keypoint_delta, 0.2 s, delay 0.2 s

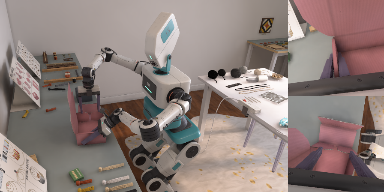R -312 818 1364, 0 100 -2, 96 0 28, 95. L -303 879 1125, -79 59 -19, -22 3 98, 14. Base. Camera 907, 2 46 89, 100 -4 0

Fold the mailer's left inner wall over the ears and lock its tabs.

R497513500500503502508498504 L500520492501498487500496496 B500500500
